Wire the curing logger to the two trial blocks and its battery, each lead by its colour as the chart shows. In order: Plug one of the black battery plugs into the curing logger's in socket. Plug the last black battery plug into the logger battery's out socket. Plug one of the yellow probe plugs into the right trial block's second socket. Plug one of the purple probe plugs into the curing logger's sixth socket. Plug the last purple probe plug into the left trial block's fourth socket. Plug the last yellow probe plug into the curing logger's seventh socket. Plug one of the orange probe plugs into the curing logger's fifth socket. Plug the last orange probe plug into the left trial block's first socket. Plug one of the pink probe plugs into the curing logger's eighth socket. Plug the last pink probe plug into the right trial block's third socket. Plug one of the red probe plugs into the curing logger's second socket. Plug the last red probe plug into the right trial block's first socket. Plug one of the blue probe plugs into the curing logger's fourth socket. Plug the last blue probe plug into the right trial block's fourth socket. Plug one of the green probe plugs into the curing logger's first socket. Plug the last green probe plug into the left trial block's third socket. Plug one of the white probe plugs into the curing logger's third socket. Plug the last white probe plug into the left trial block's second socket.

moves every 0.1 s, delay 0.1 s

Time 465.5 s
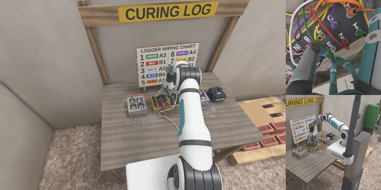C549 R553715441500600500482500598009t500487633i613463629m507510633r492510633l388464630e547596355

Rt500500499m497495499r500500499
Rt500504497i499500501m497496497r503496497
Rt500511492i497501503m494492492r506492492l502501502
Rt500513491i495502505m493491491r508490492l506502505
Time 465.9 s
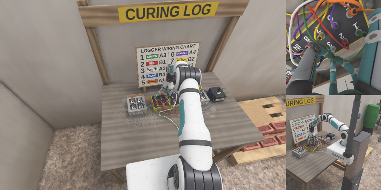C549 R553715441500600500482500598008t500487634i612463629m506508634r492510633l388464630e547596355

Rt500513490i494502505l508503507
R500500499i494502505
R500504499i494502505m492491490r508490491l506502505
R500507499i494502504r508490490
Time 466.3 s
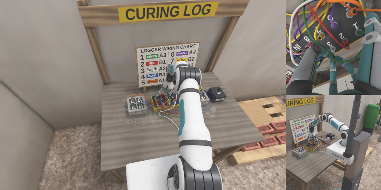C549 R553715441500600500482500598007t500488634i606466635m507508634r492510635l395466637e547596355

R501509499t500514489i494502504m491489489r509489489l504501503
R501510499t500515487i494502504m491488487r510487487
R500511498t500516486i493502504m490487486
R500514498i493502504r511487487
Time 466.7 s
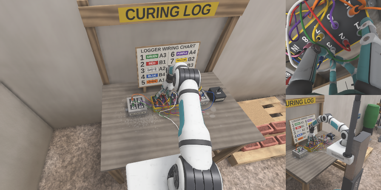C549 R553718441500600501482499598008t500488634i599468640m507508634r492509634l400467640e548598356

R500517498i493502504
R500516498i494502503
R500511498
hold
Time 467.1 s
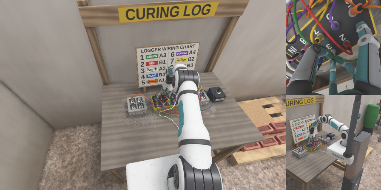C549 R553720442500600501482499598008t500488633i591470644m507508634r492509634l400467640e548601357

hold
hold
R500506498m490488487
R500502498t500513489i504499498m492491490r509490490l498499498
R500499498t500503495i512496493m498499495r503498495l496499497
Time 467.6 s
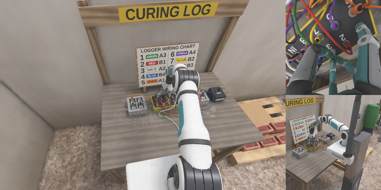C549 R553720442500600501482499598008t500488633i589471645m507508634r492509634l400467640e547601357

R500495498t500495498i518494489m503506498r498505498l489497491
R500481498t500493499i516495489m504508499r497506499l488496490
R500465498t500497501i511496491m501503501r499502500
R501452496500499500500t500497501i508498494m501502501r499502501l493498494
